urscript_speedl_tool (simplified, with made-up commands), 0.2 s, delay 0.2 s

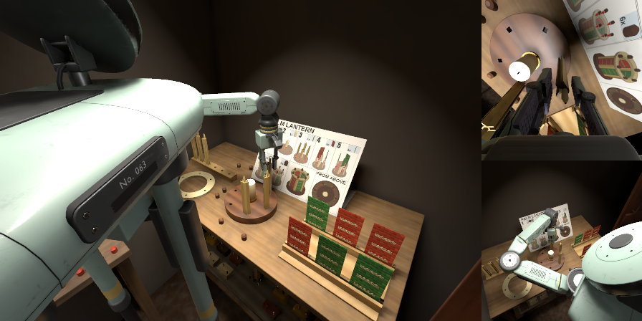R 78 461 703, 1 100 0, 95 -1 31, 30. Base. Camera 631, -3 52 85, 100 7 0

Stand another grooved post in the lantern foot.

speedl(in_tool([0.162, -0.088, -0.091, 0.02, -0.01, -0.25]), a=5)
rq_move(183)
set_base([0.000, 0.000, 0.00])
